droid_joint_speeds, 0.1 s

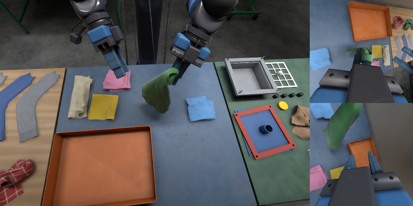R joints -11 -7 133 16 -81 -81, 483 -72 343, 61 40 -68, 76 -5 65, 42. L joints -9 2 127 17 -96 6, 500 85 334, 46 -36 -81, -24 -93 28, 6. Torso joints 841. Base. Camera 738 10 704, -39 5 -92, 0 100 6

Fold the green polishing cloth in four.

[0.27, -0.13, -0.09, 0.42, 0.11, -0.07, 0.56, 0.01, 0.12, 0.08, -0.01, -0.28, 0.63, 0.95, 0.000, 0.000, 0.000, 0.00]
